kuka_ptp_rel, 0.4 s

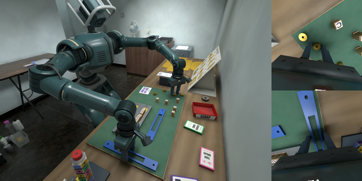R joints 96 59 -114 74 -82 73 15, 511 -435 32, 0 0 -100, -2 -100 0, 46. L joints 93 9 -115 53 -72 73 -2, 591 88 33, 0 0 -100, -68 -73 0, 34. Torso joints 339. Base. Camera 686 -713 511, -38 77 -51, 90 43 -2

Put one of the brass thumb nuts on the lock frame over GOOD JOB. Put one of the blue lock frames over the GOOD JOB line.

R: PTP_REL {A1 -0.34, A2 -0.14, A3 -0.02, A4 -0.14, A5 -0.02, A6 -0.32, A7 0.01}
L: PTP_REL {A1 -0.35, A2 -0.13, A3 -0.07, A4 -0.21, A5 -0.12, A6 -0.26, A7 -0.03}
